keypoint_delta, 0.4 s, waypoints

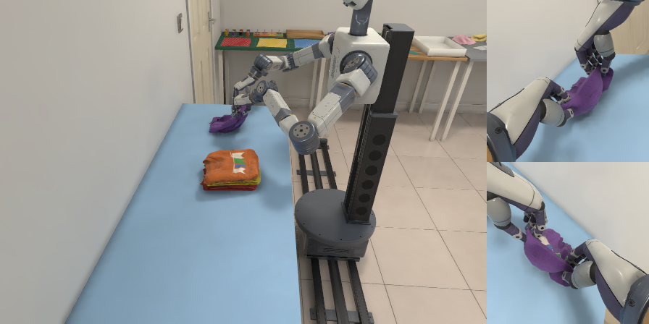R -2 714 1619, -1 99 -14, -98 -4 -20, 5, tips 16 39 123, 21 59 125, 4 59 125, -13 54 122, -28 56 109. L -6 714 1502, -14 96 23, 85 24 -47, 4, tips 16 -40 123, 21 -59 125, 4 -59 125, -12 -54 122, -28 -56 109. Base. Camera 816, 0 55 84, 100 -1 0

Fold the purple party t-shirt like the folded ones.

R493468505492499494501498494t500511496i500491497m500497499r500500500l500500500 L485467501506501500512505495t501489496i500510497m500504498r500500500l501501500
